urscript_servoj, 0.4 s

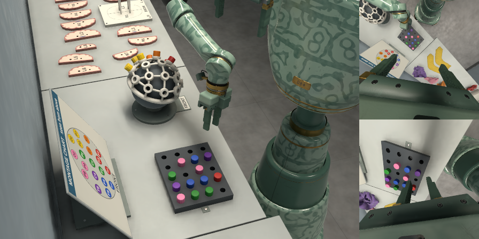R joints 53 52 -97 122 57 -77 15, 318 -190 947, 22 9 -97, -97 2 -22, 37. L joints 130 -6 -102 63 -88 116 -152, 405 -74 1413, 0 0 -100, 0 100 0, 110. Torso joints 509. Base. Camera 1180 427 1959, -55 -48 -69, -67 74 2
servoj([0.9223, 0.9032, -1.7012, 2.1276, 0.9958, -1.3467, 0.2669]) # right
rq_move(168) # right
servoj([2.2744, -0.1060, -1.7743, 1.1042, -1.5304, 2.0301, -2.6501]) # left
rq_move(0) # left
set_torso([0.509])
set_base([0.000, 0.000, 0.0000])

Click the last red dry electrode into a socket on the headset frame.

servoj([0.9536, 0.6429, -1.6308, 1.7243, 1.3065, -1.1716, 0.0904]) # right
set_base([0.000, 0.000, 0.0005])
